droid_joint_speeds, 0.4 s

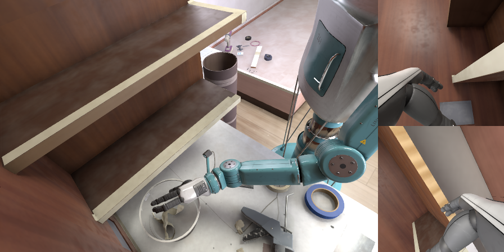R joints 101 43 -29 104 -93 77 -83, 440 -126 756, 10 95 -28, 100 -9 3, 96, tips 15 -12 123, 21 106 124, 4 106 125. L joints 35 28 -32 58 106 39 -26, 683 413 179, 90 4 -44, -30 -68 -67, 85, tips 15 2 125, 21 -95 127, 4 -100 126. Torso joints 359. Camera 502 651 777, 14 -65 -75, -99 -3 -16

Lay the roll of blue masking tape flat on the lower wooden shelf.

[0.00, 0.00, 0.00, 0.00, 0.00, 0.00, 0.00, 0.00, 0.000, 0.000, 0.000, 0.000, 0.000, 0.000, 0.000, 0.000, 0.000, -0.69, 0.29, 0.27, 1.34, 0.93, 0.66, -0.98, 0.31, 0.000, -0.018, -0.003, -0.001, 0.016, -0.003, 0.000, 0.035, -0.001, -0.001]
